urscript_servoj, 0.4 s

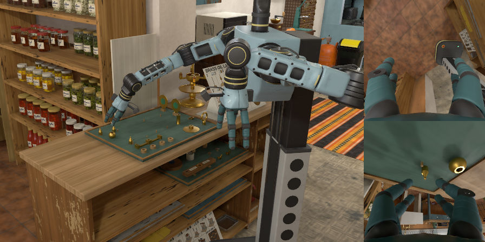R joints 56 52 -76 76 46 -53 -31, 607 -384 73, 46 -19 -87, 37 93 0, 42, tips 19 -29 131, 19 29 131, -19 29 131, -19 -29 131. L joints 93 116 -74 133 -78 105 -72, 263 429 335, 0 0 -100, 0 -100 0, 112, tips 19 66 131, 19 -66 131, -19 -66 131, -19 66 131. Torso joints 782. Base. Camera 552 1350 751, -15 -92 -37, -99 16 1
servoj([0.9728, 0.9053, -1.3322, 1.3192, 0.8091, -0.9242, -0.5490]) # right
rq_move(158) # right
set_thumb([0.019, -0.029, 0.131]) # right
set_index([0.019, 0.029, 0.131]) # right
set_middle([-0.019, 0.029, 0.131]) # right
set_ring([-0.019, -0.029, 0.131]) # right
servoj([1.6258, 2.0202, -1.2894, 2.3175, -1.3589, 1.8288, -1.2491]) # left
rq_move(0) # left
set_thumb([0.019, 0.066, 0.131]) # left
set_index([0.019, -0.066, 0.131]) # left
set_middle([-0.019, -0.066, 0.131]) # left
set_ring([-0.019, 0.066, 0.131]) # left
set_torso([0.782])
set_base([0.000, 0.000, 0.0000])

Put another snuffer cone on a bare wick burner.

servoj([0.9495, 0.8539, -1.3400, 1.2358, 0.7951, -0.8752, -0.5545]) # right
rq_move(184) # right
set_thumb([0.019, -0.023, 0.131]) # right
set_index([0.019, 0.024, 0.131]) # right
set_middle([-0.019, 0.024, 0.131]) # right
set_ring([-0.019, -0.024, 0.131]) # right
set_base([0.000, 0.000, -0.0004])
